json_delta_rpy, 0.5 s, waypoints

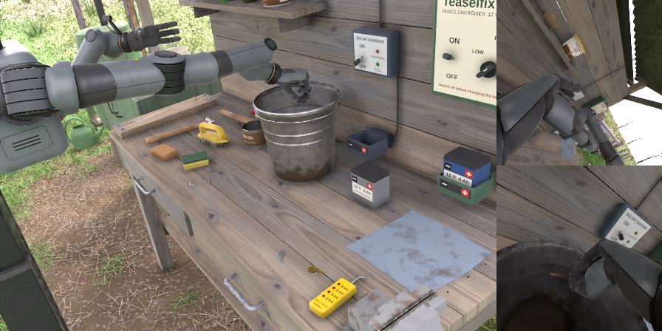R 849 -73 1104, 35 5 -94, 90 -31 31, 5, tips 17 30 124, 24 58 125, 6 45 64, -14 43 56. L 526 213 1361, 6 -99 15, -100 -5 6, 96, tips 17 13 122, 29 -106 124, 6 -107 125, -18 -107 121. Camera 38 -1181 1614, 41 78 -47, 84 -53 -15

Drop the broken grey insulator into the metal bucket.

{"right": {"position": {"x": 0.3, "y": -0.6, "z": -20.7}, "rotation": {"roll": 0.2, "pitch": -0.2, "yaw": -0.3}, "grip": 0.00, "thumb": {"thumb_x": 4.2, "thumb_y": 16.4, "thumb_z": -4.6}, "index": {"index_x": -1.0, "index_y": -15.1, "index_z": -6.1}, "middle": {"middle_x": 0.0, "middle_y": 0.1, "middle_z": 0.0}, "ring": {"ring_x": 0.2, "ring_y": 0.1, "ring_z": 0.0}}, "left": {"position": {"x": -0.5, "y": -0.8, "z": 0.4}, "rotation": {"roll": 0.1, "pitch": 0.0, "yaw": 0.0}}}
